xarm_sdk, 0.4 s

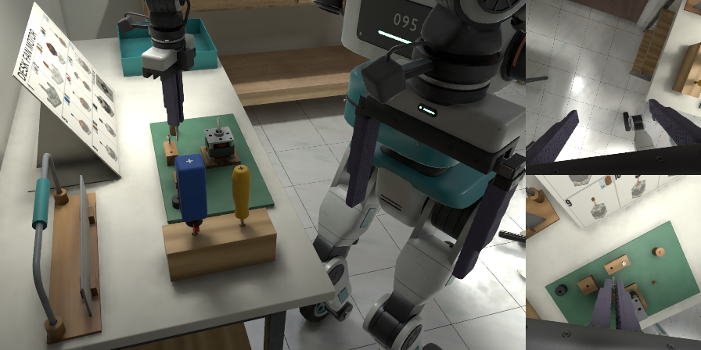R 422 -333 128, 0 -1 -100, -88 -47 0, 8. L 505 270 302, 0 0 -100, 0 -100 0, 128. Base. Camera 875 441 652, -54 -59 -61, -75 66 3
right.set_servo_cartesian([422.2, -333.3, 127.8, 179.9, -0.3, -61.8])
right.set_gripper_position(51)
left.set_servo_cartesian([504.7, 269.9, 301.6, 180.0, 0.0, 0.0])
left.set_gripper_position(850)
base.move(0.0, 0.0, 0.0)

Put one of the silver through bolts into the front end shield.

right.set_servo_cartesian([360.7, -287.8, 165.1, 180.0, -0.2, -44.8])
right.set_gripper_position(0)
left.set_servo_cartesian([504.5, 270.0, 301.5, 180.0, 0.0, 0.0])
base.move(-0.1, 0.0, 0.0)
